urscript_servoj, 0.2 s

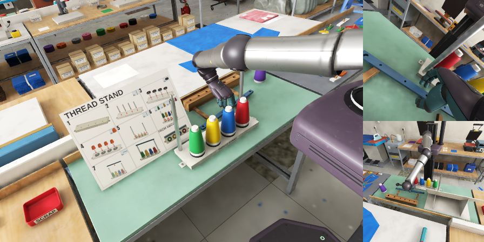R joints -20 101 -58 31 -128 -98 -19, 590 17 32, 0 -5 -100, -97 -23 1, 34, tips 15 21 125, 24 71 126, 6 71 125, -10 40 66, -22 39 60. Torso joints 845. Base. Camera -110 528 690, 71 -29 -64, -46 -88 -11
servoj([-0.3452, 1.7672, -1.0094, 0.5393, -2.2369, -1.7174, -0.3296])
rq_move(164)
set_thumb([0.015, 0.021, 0.125])
set_index([0.024, 0.071, 0.126])
set_middle([0.006, 0.071, 0.125])
set_ring([-0.010, 0.040, 0.066])
set_little([-0.022, 0.039, 0.060])
set_torso([0.845])
set_base([0.000, 0.000, 0.0000])

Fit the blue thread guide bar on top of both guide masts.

servoj([-0.3300, 1.7911, -1.0069, 0.5057, -2.2317, -1.7098, -0.3147])
rq_move(177)
set_thumb([0.015, 0.026, 0.124])
set_index([0.024, 0.068, 0.125])
set_middle([0.006, 0.068, 0.125])
set_ring([-0.010, 0.040, 0.065])
set_little([-0.021, 0.039, 0.060])
